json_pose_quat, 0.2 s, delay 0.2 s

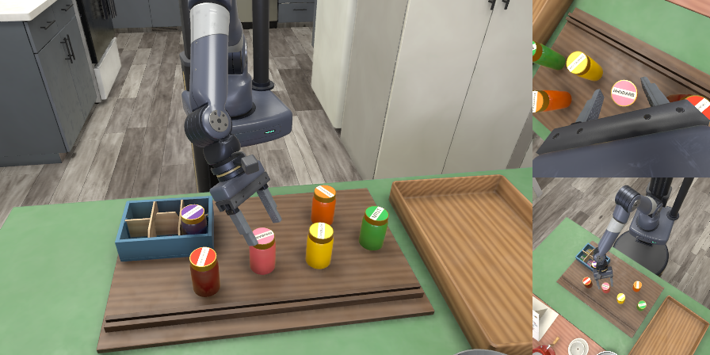R 595 -99 123, 48 30 -83, 54 -84 0, 70. Base. Camera 1136 -314 662, -75 31 -58, 38 93 0
{"arm": {"position": [0.595, -0.099, 0.123], "rotation": [0.080, -0.918, -0.267, -0.282], "gripper": 0.070}, "base": [0.000, 0.000, 0.000]}

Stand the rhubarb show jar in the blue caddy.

{"arm": {"position": [0.593, -0.101, 0.093], "rotation": [0.081, -0.917, -0.267, -0.286]}}
